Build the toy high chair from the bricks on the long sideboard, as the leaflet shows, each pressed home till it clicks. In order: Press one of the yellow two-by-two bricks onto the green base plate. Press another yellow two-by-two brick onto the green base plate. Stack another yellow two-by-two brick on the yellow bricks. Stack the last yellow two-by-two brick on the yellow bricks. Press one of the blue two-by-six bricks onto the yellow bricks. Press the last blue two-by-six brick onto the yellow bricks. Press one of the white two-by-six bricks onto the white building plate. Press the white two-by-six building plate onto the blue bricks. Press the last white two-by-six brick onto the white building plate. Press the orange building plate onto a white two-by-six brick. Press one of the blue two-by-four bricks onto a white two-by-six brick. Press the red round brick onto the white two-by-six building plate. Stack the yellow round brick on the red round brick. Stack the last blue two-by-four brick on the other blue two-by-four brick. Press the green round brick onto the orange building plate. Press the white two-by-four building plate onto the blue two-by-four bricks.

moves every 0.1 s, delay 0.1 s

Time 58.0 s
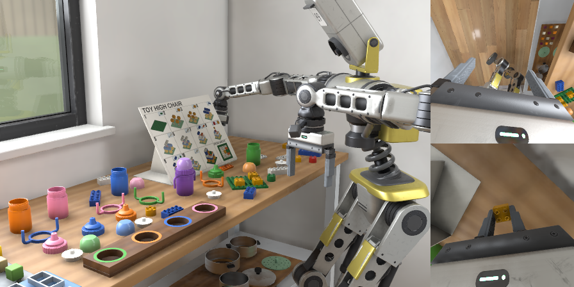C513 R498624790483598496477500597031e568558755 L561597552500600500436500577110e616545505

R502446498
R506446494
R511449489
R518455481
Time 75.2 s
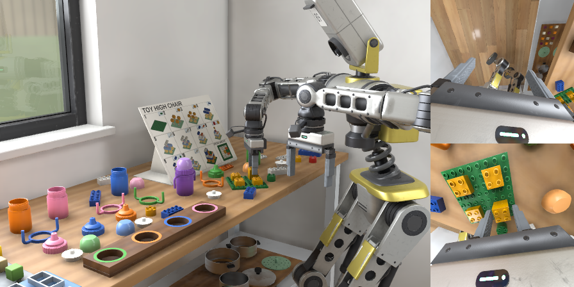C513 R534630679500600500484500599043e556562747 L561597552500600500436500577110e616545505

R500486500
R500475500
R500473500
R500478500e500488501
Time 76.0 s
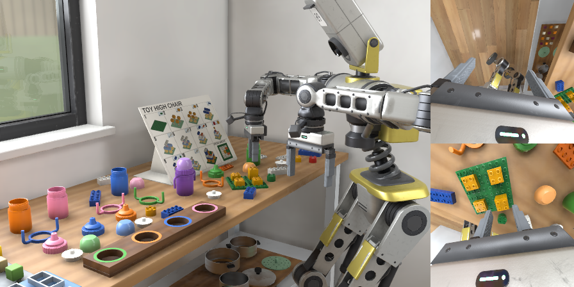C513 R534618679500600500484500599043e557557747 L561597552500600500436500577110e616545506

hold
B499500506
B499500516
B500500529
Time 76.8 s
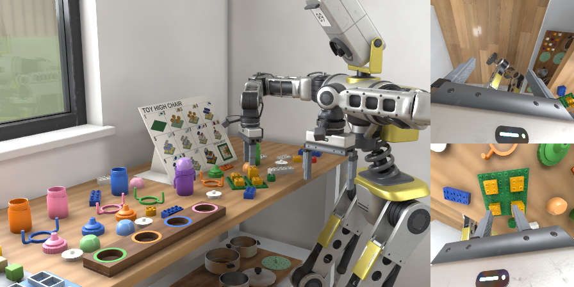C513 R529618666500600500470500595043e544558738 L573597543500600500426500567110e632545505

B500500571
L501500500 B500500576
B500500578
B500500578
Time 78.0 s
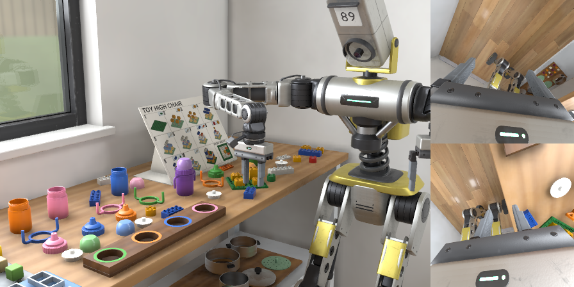C513 R529618606500600500422500562043e500558674 L635597530500600500401500514110e705546533

L499500500 B501500509
R499500501 B507500501
R499500501 L499500500 B519500499
B533500499
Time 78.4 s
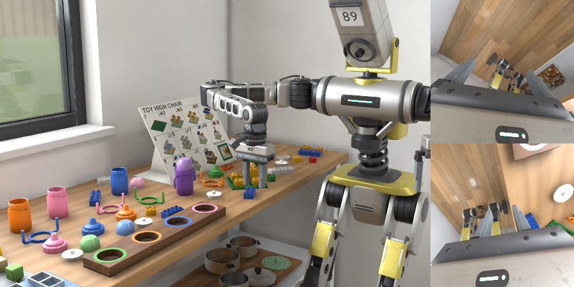C513 R529618603500600500420500560043e498558668 L636597529500600500401500511110e708545535

B545500500
B554500500
B560500500
B561500499
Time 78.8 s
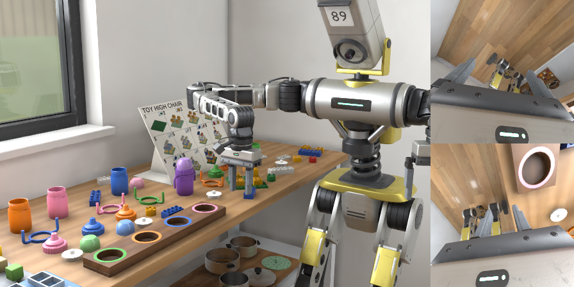C513 R517618587500600500420500560043e488558655 L624597513500600500401500511110e697545520

B558500499
B551500500
B541500500
B528500500
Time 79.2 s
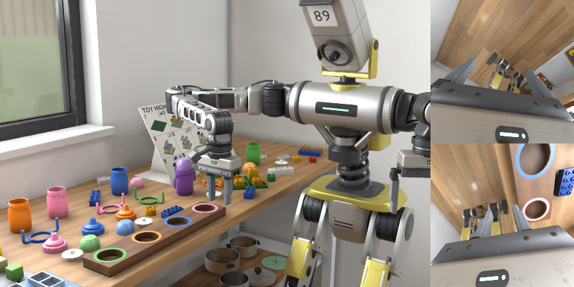C513 R502618567500600500420500560043e473558634 L609597493500600500401500512110e682545500

B514500500
B503500498
B499500492
B499500484
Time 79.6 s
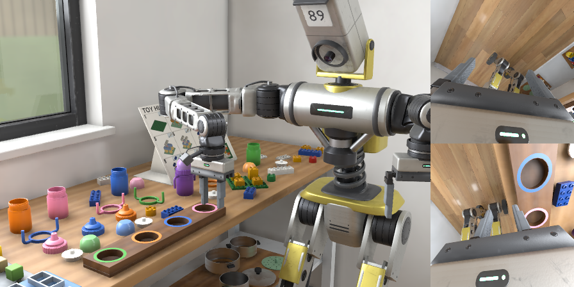C513 R499618563500600500421500561043e468558628 L605597489500600500401500512110e677545493

B500500476
L499500500 B501500468
R500500501 B501500461
B500500454
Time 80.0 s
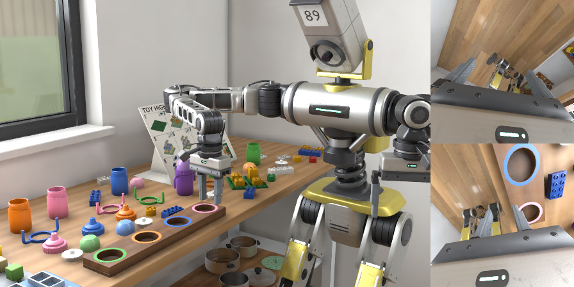C513 R496618571500600500426500567043e471558637 L597597488500600500402500520110e670545488

B500500448
B500500441
L499500500 B500500436
B500500431
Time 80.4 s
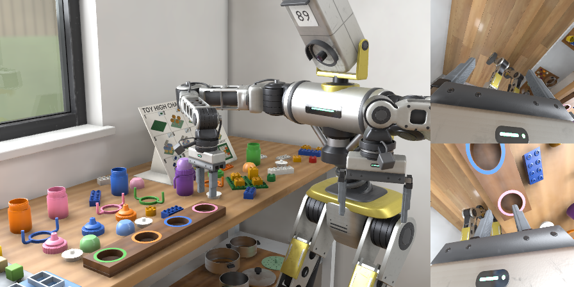C513 R494618588500600500438500578043e479558656 L579597489500600500407500536110e653545477

B500500427
R500500501 B500500424
B500500421
L500500500 B500500419
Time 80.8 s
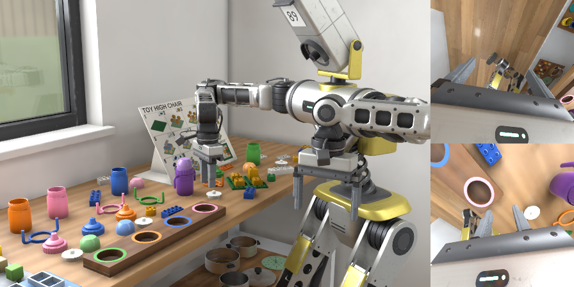C513 R495618610500600500457500590043e495558680 L556597495500600500417500556110e625545467

B500500417
B500500417
B500500417
B500500419
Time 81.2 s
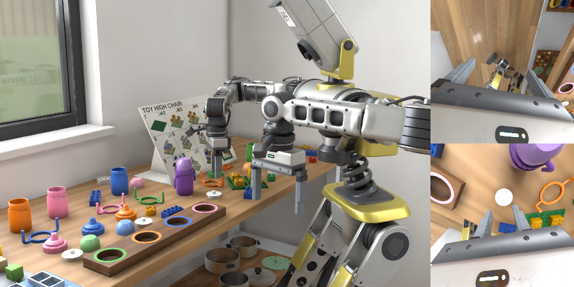C513 R502618635500600500481500598043e520558701 L532597508501600500434500575110e593545464

B500500420
B500500423
B500500426
B500500431
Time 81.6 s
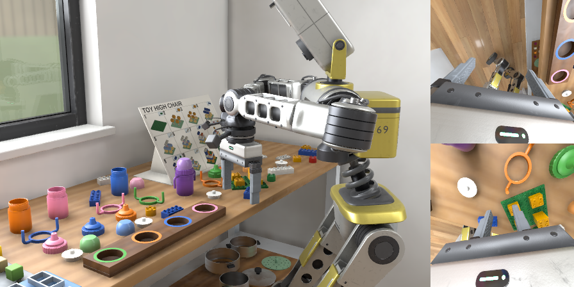C513 R514618655500600500505500600043e548558716 L513597525501600500453500588110e561545468

B500500435
B500500440
B500500446
B500500453
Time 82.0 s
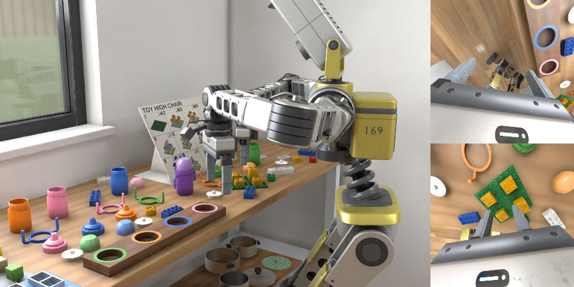C513 R528618669500600500524500597043e573558723 L502597542500600500471500596110e537545477

R499500499 L500500499 B500500460
B500500467
B500500475
B500500483
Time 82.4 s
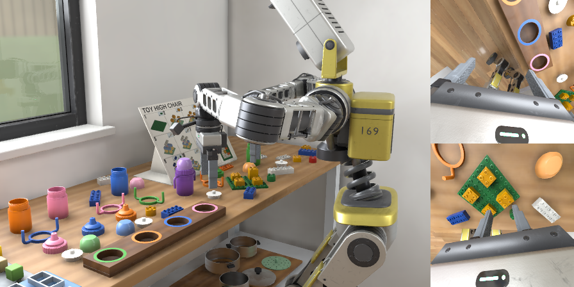C513 R536618676500600500535500594043e589558725 L496597553500600500482500598110e522545485

L501500499 B500500490
hold
hold
hold
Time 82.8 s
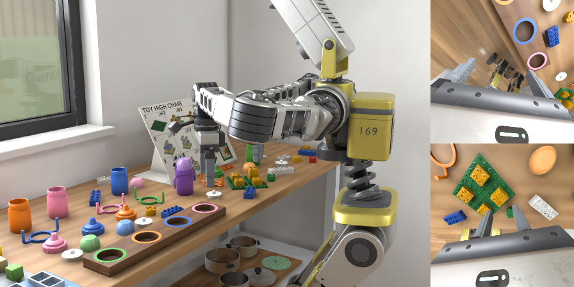C513 R539618678500600500537500593043e593558725 L495597555500600500485500599110e519545487

hold
R507500512500496500500
R514501526500492500500
R521501537500489500500
R524501543500486500500
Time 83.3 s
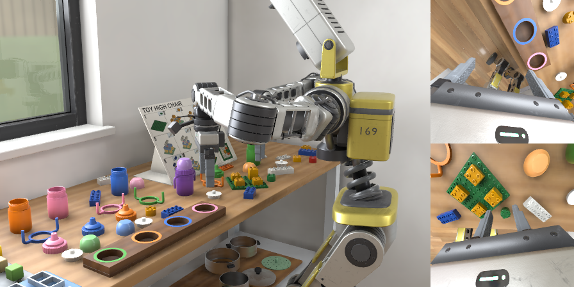C513 R541618683500600500532500595043e600557725 L495597555500600500485500599110e519545487

R526501546500485500500
R527502547500485500500
R527502547500485500500
R526501547501485500500
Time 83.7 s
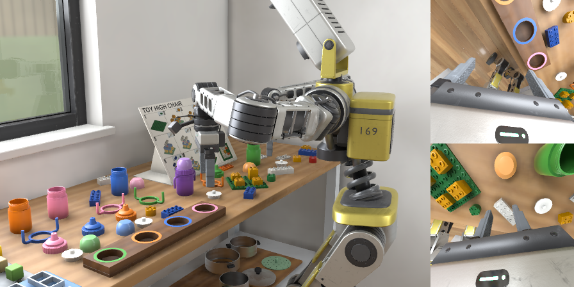C513 R553619703500600499511501599043e622556723 L495597555500600500485500599110e519545487

R526501547501485500500
R526502547500484500500
R526502547500484500500e520500491
R526501547501485500500e516502493
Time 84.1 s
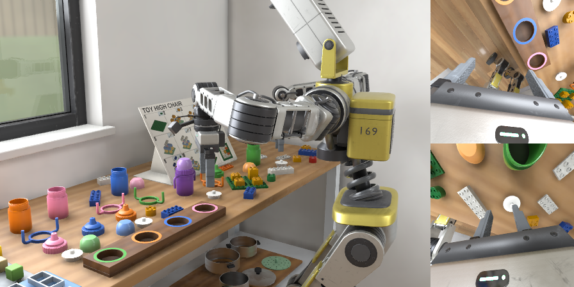C513 R564619723500600499489501599043e636554717 L495597555500600500485500599110e519545487

R526501547501485500500e512501493
R527501547500485500503e507500496
R527502547500485499500
R526502547501484500500
